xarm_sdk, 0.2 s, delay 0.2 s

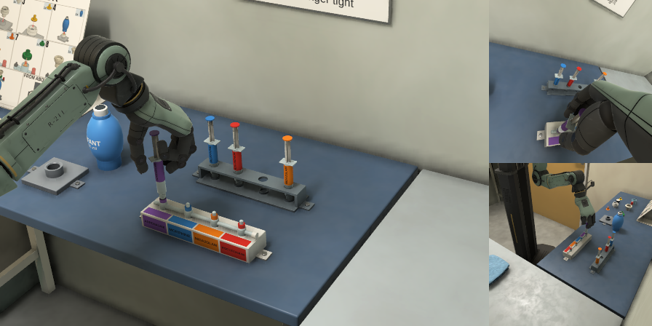R 451 -206 136, 0 22 -98, 62 -77 -17, 31, tips 19 31 149, 31 81 150, 8 81 150, -13 49 79. Base. Camera -734 -680 903, 82 21 -52, 22 -97 -5
arm.set_servo_cartesian([451.4, -205.8, 136.1, -169.9, -7.9, 37.5])
arm.set_gripper_position(226)
arm.move_thumb(19.4, 31.2, 148.9)
arm.move_index(30.8, 80.7, 149.6)
arm.move_middle(8.4, 81.0, 149.6)
arm.move_ring(-13.3, 48.6, 79.4)
base.move(0.0, 0.0, 0.0)

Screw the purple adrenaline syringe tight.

arm.set_servo_cartesian([450.4, -207.6, 136.0, -169.8, -7.9, 68.5])
arm.move_thumb(19.6, 31.2, 148.9)
arm.move_index(30.9, 80.7, 149.6)
arm.move_middle(8.6, 81.3, 149.4)
arm.move_ring(-13.3, 48.0, 79.3)
base.move(0.1, 0.0, 0.0)
